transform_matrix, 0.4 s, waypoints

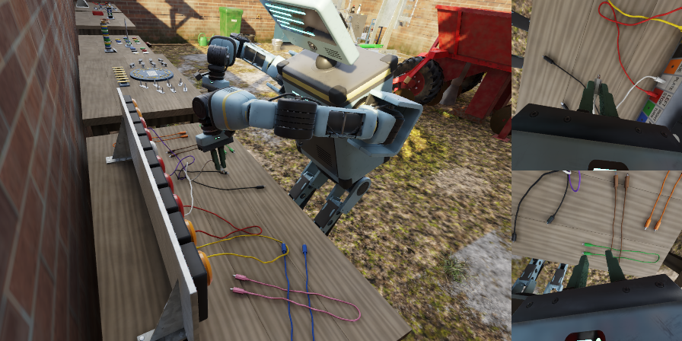R 380 -324 226, 8 2 -100, 42 -91 2, 32. L 485 7 157, -13 22 -97, 99 13 -10, 12. Base. Camera 791 727 686, -44 -70 -57, -88 47 9
right matrix: 0.907 0.415 0.076 0.380 0.415 -0.910 0.016 -0.324 0.076 0.017 -0.997 0.226; gripper: 0.032
left matrix: -0.103 0.986 -0.131 0.485 0.966 0.130 0.224 0.007 0.238 -0.103 -0.966 0.157; gripper: 0.012
base: 0.000 0.000 0.000

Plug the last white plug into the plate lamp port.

right matrix: 0.907 0.415 0.077 0.380 0.415 -0.910 0.016 -0.324 0.076 0.017 -0.997 0.226
left matrix: 0.390 0.916 0.091 0.514 0.903 -0.400 0.156 -0.007 0.179 0.022 -0.984 0.171; gripper: 0.000
